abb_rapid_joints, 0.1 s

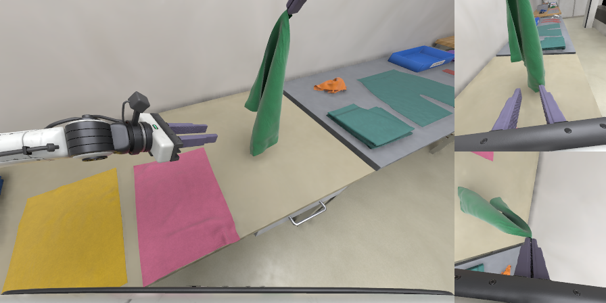R joints 97 27 -51 82 -118 97 -67, 638 -150 1292, 68 16 -72, 65 31 69, 1. L joints 87 61 -101 127 42 -23 44, 490 57 1038, 55 -69 -47, -78 -62 0, 39. Torso joints 403. Base. Head 0 50. Camera 147 0 1367, 64 0 -77, 0 -100 0
T_ROB_R: MoveAbsJ [97.3,27.0,-51.4,82.2,-118.1,96.8,-67.3], vmax, fine, tool0;
T_ROB_R: g_MoveTo 1.3;
T_ROB_L: MoveAbsJ [86.8,60.5,-101.1,127.4,41.6,-23.4,43.8], vmax, fine, tool0;
T_ROB_L: g_MoveTo 39.0;
Set_torso [402.6];
Set_base [0.0,0.0,0.0];
Set_head [0.1,50.0];

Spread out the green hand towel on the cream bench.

T_ROB_R: MoveAbsJ [98.4,27.0,-52.1,80.9,-116.7,97.1,-73.7], vmax, fine, tool0;
T_ROB_R: g_MoveTo 0.0;
T_ROB_L: MoveAbsJ [88.1,60.4,-103.2,124.6,44.6,-18.5,40.4], vmax, fine, tool0;
